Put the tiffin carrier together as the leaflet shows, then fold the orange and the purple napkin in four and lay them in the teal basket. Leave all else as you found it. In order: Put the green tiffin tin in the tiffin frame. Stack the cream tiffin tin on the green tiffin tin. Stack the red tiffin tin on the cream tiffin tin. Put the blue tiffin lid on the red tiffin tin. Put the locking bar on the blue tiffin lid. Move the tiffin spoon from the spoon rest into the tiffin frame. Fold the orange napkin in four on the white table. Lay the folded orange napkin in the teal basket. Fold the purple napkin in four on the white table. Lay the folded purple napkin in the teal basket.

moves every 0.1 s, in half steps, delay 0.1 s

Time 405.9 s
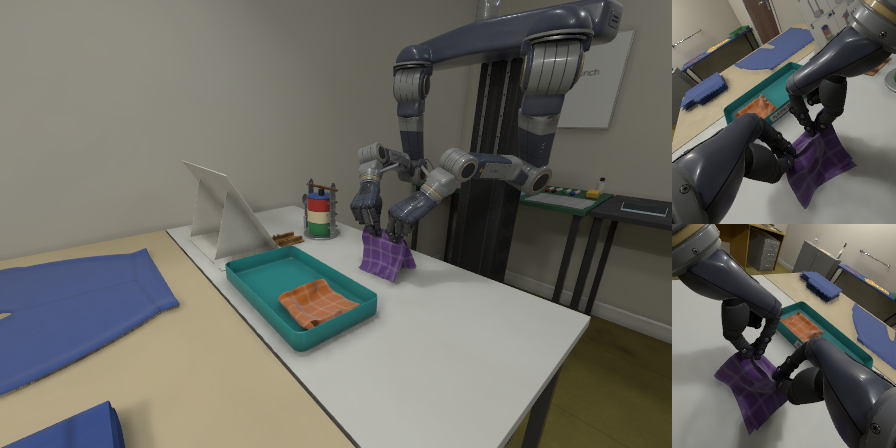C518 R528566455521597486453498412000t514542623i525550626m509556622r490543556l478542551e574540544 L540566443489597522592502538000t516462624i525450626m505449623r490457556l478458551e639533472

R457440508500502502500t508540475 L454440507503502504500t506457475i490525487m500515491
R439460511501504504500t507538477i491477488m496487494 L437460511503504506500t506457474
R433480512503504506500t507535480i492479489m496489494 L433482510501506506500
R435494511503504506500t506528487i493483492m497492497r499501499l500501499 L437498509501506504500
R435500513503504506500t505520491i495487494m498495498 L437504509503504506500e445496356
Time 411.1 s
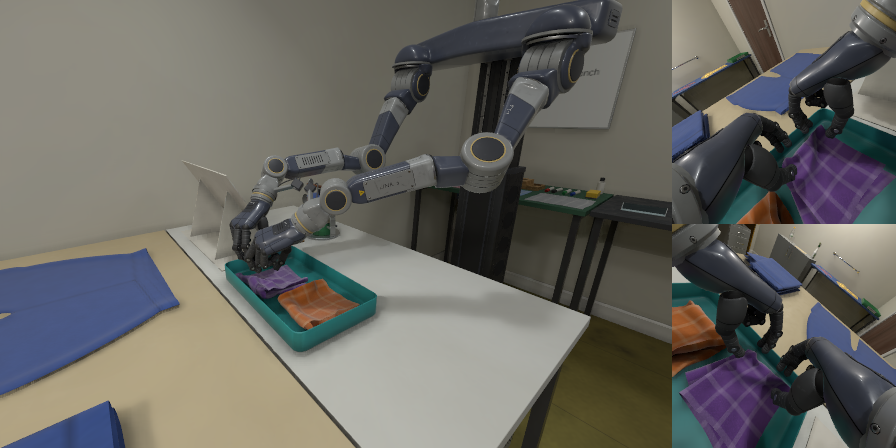C518 R449573430506599485447490416027t515526624i524568625m506568625r490540566l479539560e527525497 L461573415476594523594516530026t515474624i524433625m506433625r490459566l479461559e575515404

R549442558e542532522 L572442524
R554452565 L582452523
R545466558 L571464518
R532478540500500498500 L549476515
R515488522 L526490510
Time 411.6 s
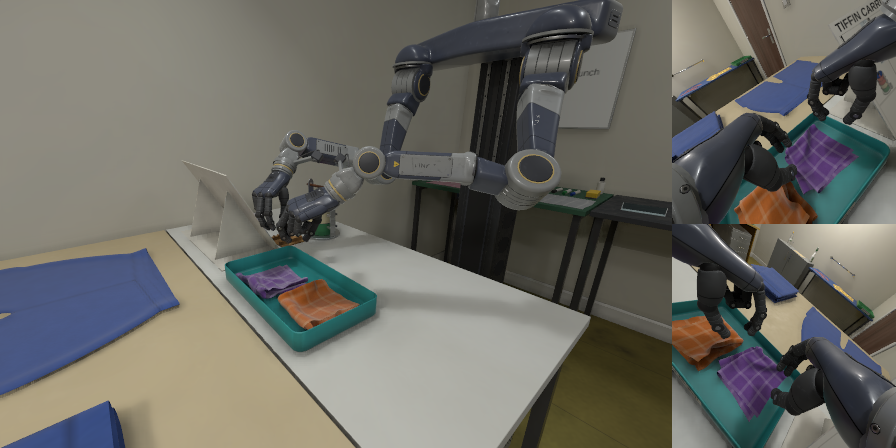C518 R462558444505599485447490416027t515526624i524568625m506568625r490540566l479539560e538534504 L479558420476594523594517530026t515474624i524433625m506433625r490459566l479461559e592523398

hold
L502500500
L502498500500500500500
R504498501
hold
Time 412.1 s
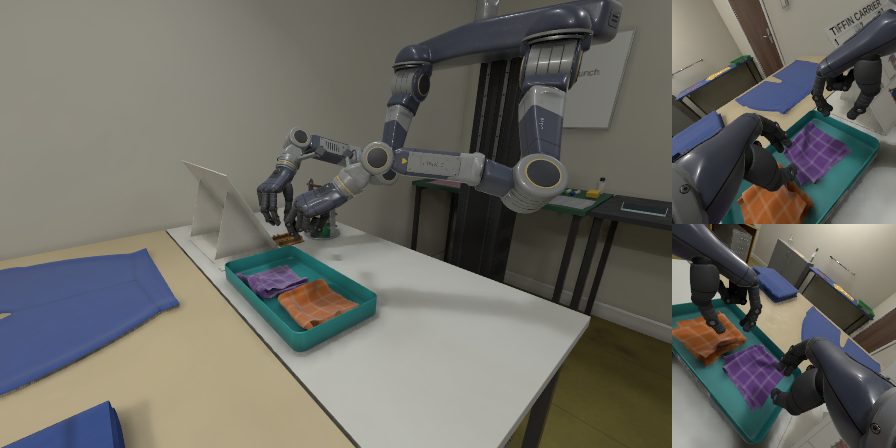C518 R463557447506599485447490416027t515526624i524568625m506568625r490540566l479539560e539535506 L482557421477594523594516530026t515474624i524433625m506433625r490459566l479461559e595524398

L506506497497498496500
L509516493495496493500
L516530484488494488500
L525546476483490482500e494498501
L530556471481486479500e492498501
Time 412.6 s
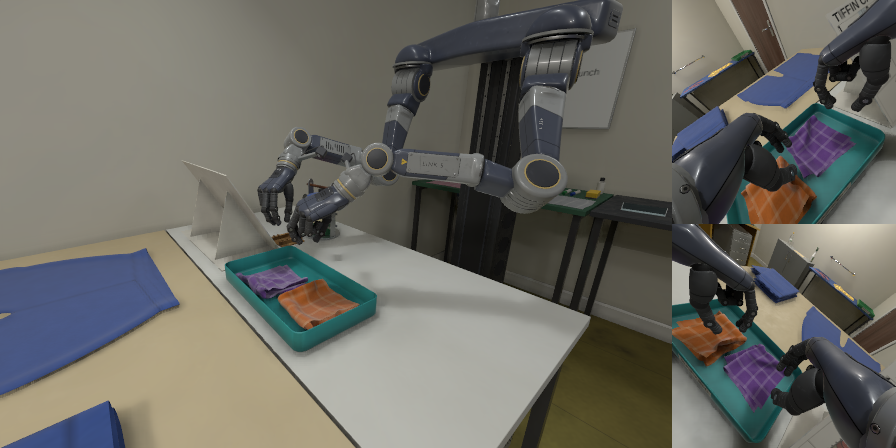C518 R464557447506599485447490416027t515526624i524568625m506568625r490540566l479539560e539535506 L484561418481597518594512532026t515474624i524433625m506433625r490459566l479461559e595524398

L530560471481486479500
L525560478483490482500
L516556486488494488500
L509548495493496493500
L503540504
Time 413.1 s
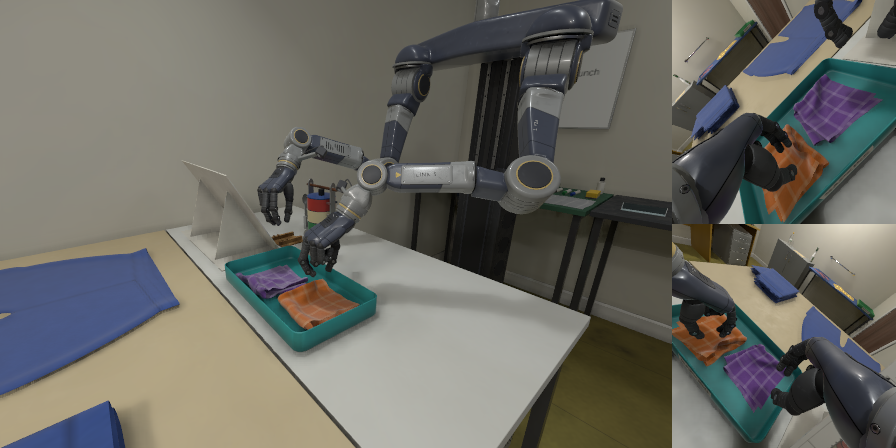C518 R464557447506599485447490416027t515526624i524568625m506568625r490540566l479539560e539535506 L491577411497600502591502540026t515474624i524433625m506433625r490459566l479461559e593525400

L499532510
L498524512
L498522512
L498520512
L497516510
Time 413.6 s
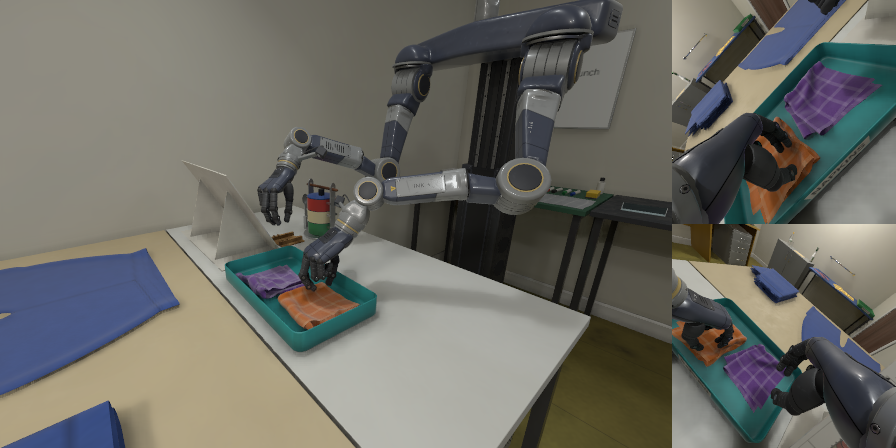C518 R464557447506599485447490416027t515526624i524568625m506568625r490540566l479539560e539535506 L491586413498600500591501541026t515474624i524433625m506433625r490459566l479461559e592527403

L499512508500500500500
L501506506e492494497
hold
L502498500
L502496502
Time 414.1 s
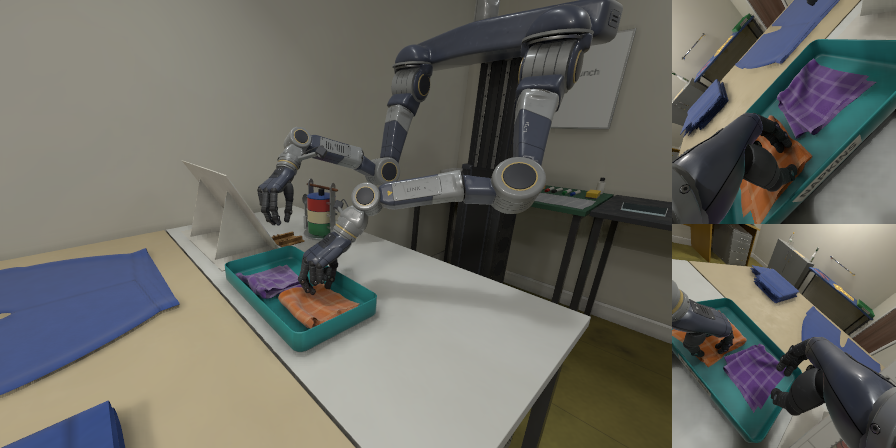C518 R464557447506599485447490416027t515526624i524568625m506568625r490540566l479539560e539535506 L490589415498600500591501541026t515474624i524433625m506433625r490459566l479461559e591526404

L502484502
L502470502
L503454506
L503438510
L506424515
